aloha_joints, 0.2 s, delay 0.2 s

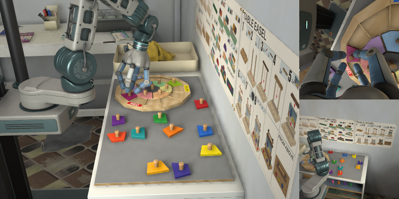R joints 17 -56 10 123 -6 66 56, 384 109 67, -29 -17 -94, 94 -23 -25, 35, tips 0 -24 157, 29 0 158, 0 30 158, -24 0 158. Torso joints 522. Base. Camera 490 -1137 655, -2 89 -46, 100 1 -3
[0.296, -0.969, 0.179, 2.155, -0.111, 1.144, 0.980, 0.22, 0.000, -0.024, 0.157, 0.029, 0.000, 0.158, 0.000, 0.030, 0.158, -0.024, 0.000, 0.158, 0.522, 0.000, 0.000, 0.000]

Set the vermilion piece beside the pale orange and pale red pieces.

[0.459, -0.999, -0.054, 2.328, -0.019, 1.125, 0.975, 0.18, 0.000, -0.025, 0.157, 0.025, 0.000, 0.158, 0.000, 0.024, 0.157, -0.024, 0.000, 0.158, 0.522, 0.000, 0.000, 0.000]
